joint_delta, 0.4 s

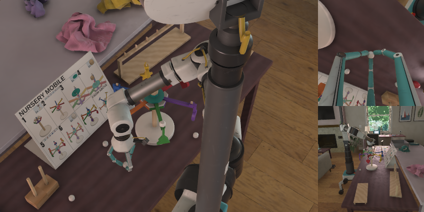R joints 86 62 -115 105 -101 62 140, 425 -287 47, 0 0 -100, 7 100 0, 17, tips 0 -15 198, 13 7 199, -14 7 199. Torso joints 396. Base. Camera -153 409 1574, 32 -52 -79, -86 -51 -1

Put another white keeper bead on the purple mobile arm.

R621611510585556614402485t500506498i490495497m509495497 T497 B500500500
